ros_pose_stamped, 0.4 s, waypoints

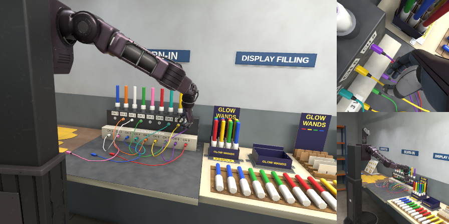R 402 -501 152, 31 60 -73, -15 -73 -66, 20, tips 12 23 104, 20 55 105, 5 55 105, -8 34 55, -18 33 50. Base. Camera -577 -445 421, 98 1 -20, 2 -100 5
pose: {position: {x: 0.4017, y: -0.5013, z: 0.1519}, orientation: {x: -0.923, y: 0.126, z: -0.123, w: 0.343}}
gripper: {position: 0.0196}
thumb: {thumb_x: 0.0123, thumb_y: 0.0231, thumb_z: 0.1044}
index: {index_x: 0.0203, index_y: 0.0553, index_z: 0.1048}
middle: {middle_x: 0.0052, middle_y: 0.0554, middle_z: 0.1050}
ring: {ring_x: -0.0082, ring_y: 0.0336, ring_z: 0.0554}
little: {little_x: -0.0182, little_y: 0.0330, little_z: 0.0499}
base: {forward: 0.0000, left: 0.0000, turn_left: 0.000}

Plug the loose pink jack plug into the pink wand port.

pose: {position: {x: 0.3997, y: -0.5019, z: 0.2529}, orientation: {x: -0.923, y: 0.126, z: -0.123, w: 0.343}}
gripper: {position: 0.0197}
thumb: {thumb_x: 0.0122, thumb_y: 0.0230, thumb_z: 0.1044}
index: {index_x: 0.0203, index_y: 0.0551, index_z: 0.1048}
middle: {middle_x: 0.0052, middle_y: 0.0552, middle_z: 0.1050}
little: {little_x: -0.0179, little_y: 0.0331, little_z: 0.0494}
base: {forward: 0.0002, left: 0.0000, turn_left: 0.000}
